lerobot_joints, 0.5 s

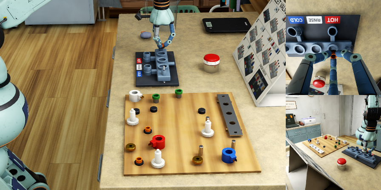R joints -11 50 57 -1 66 -31, 633 119 946, 0 0 -100, 74 67 0, 12, tips 0 -14 146, 13 8 146, -12 7 146. Torso joints 287. Base. Camera 38 -1484 1697, 26 82 -50, 95 -31 -2
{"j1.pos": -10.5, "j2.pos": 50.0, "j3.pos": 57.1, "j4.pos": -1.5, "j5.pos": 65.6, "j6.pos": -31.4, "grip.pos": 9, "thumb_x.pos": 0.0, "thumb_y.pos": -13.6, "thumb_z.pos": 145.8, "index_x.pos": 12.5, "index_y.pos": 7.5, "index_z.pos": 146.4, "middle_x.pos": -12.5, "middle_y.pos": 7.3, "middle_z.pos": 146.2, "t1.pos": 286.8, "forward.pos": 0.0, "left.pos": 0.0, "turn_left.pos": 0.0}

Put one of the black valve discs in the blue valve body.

{"j1.pos": -10.5, "j2.pos": 49.9, "j3.pos": 57.8, "j4.pos": -1.4, "j5.pos": 64.9, "j6.pos": -31.5, "grip.pos": 0, "thumb_x.pos": 0.0, "thumb_y.pos": -3.7, "thumb_z.pos": 140.8, "index_x.pos": -0.9, "index_y.pos": -0.3, "index_z.pos": 138.1, "middle_x.pos": 0.9, "middle_y.pos": -0.3, "middle_z.pos": 138.1, "t1.pos": 286.8, "forward.pos": 0.0, "left.pos": 0.0, "turn_left.pos": 0.0}
